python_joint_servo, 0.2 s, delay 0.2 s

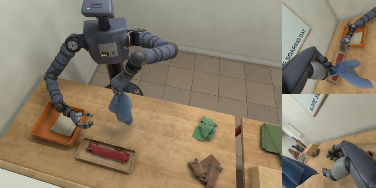R joints 23 47 -28 99 117 -30 21, 566 -142 190, 0 99 -12, 100 0 0, 33, tips 15 23 124, 21 70 125, 4 70 125, -12 71 122, -27 73 109. L joints 112 30 -75 74 115 -83 -16, 551 72 458, 0 -1 -100, -36 93 -1, 0, tips 13 -39 125, 21 -50 125, 5 -46 124, -12 -46 122, -28 -49 110. Torso joints 679. Base. Camera 1065 132 1219, -53 5 -85, 11 99 -1
right.servo_j([0.402, 0.815, -0.491, 1.730, 2.033, -0.519, 0.366])
right.gripper.move(0.033)
right.move_thumb(0.015, 0.023, 0.124)
right.move_index(0.021, 0.070, 0.125)
right.move_middle(0.004, 0.070, 0.125)
right.move_ring(-0.012, 0.071, 0.122)
right.move_little(-0.027, 0.073, 0.109)
left.servo_j([1.959, 0.518, -1.315, 1.296, 1.998, -1.456, -0.274])
left.gripper.move(0.000)
left.move_thumb(0.013, -0.039, 0.125)
left.move_index(0.021, -0.050, 0.125)
left.move_middle(0.005, -0.046, 0.124)
left.move_ring(-0.012, -0.046, 0.122)
left.move_little(-0.028, -0.049, 0.110)
torso.move(0.679)
base.move(0.000, 0.000, 0.000)

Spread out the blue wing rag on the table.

right.servo_j([0.400, 0.813, -0.489, 1.729, 2.036, -0.522, 0.364])
right.move_index(0.021, 0.071, 0.125)
right.move_middle(0.004, 0.071, 0.125)
right.move_ring(-0.012, 0.071, 0.121)
left.servo_j([1.958, 0.519, -1.314, 1.297, 1.998, -1.455, -0.275])
left.move_thumb(0.016, -0.057, 0.119)
left.move_index(0.020, -0.039, 0.122)
left.move_middle(0.005, -0.045, 0.124)
left.move_little(-0.028, -0.050, 0.110)
